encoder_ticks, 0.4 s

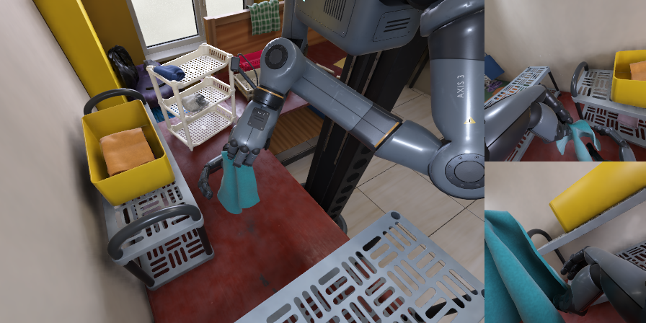R joints -4 -1 -44 65 -1 20 70, 451 137 166, 16 94 -29, 98 -11 17, 40, tips 17 19 123, 26 75 125, 6 75 124, -15 75 121. L joints 1 46 -50 140 -10 -103 120, 405 171 341, 24 -22 -95, -57 -82 5, 0, tips 11 -37 123, 24 -50 125, 6 -55 126, -13 -48 121. Torso joints 871. Base. Camera 500 534 743, -19 -63 -75, -94 33 -3
2007,2042,1544,2787,2032,2270,2845,40,17,19,123,26,75,125,6,75,124,-15,75,121,2063,2574,1475,3645,1935,879,3412,0,11,-37,123,24,-50,125,6,-55,126,-13,-48,121,871,0,0,2048

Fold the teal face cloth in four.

2006,2042,1544,2787,2032,2270,2845,40,17,19,123,26,75,125,6,75,124,-15,75,121,2063,2574,1475,3646,1935,879,3413,0,19,-58,116,23,-38,120,6,-47,122,-13,-47,121,871,0,0,2048
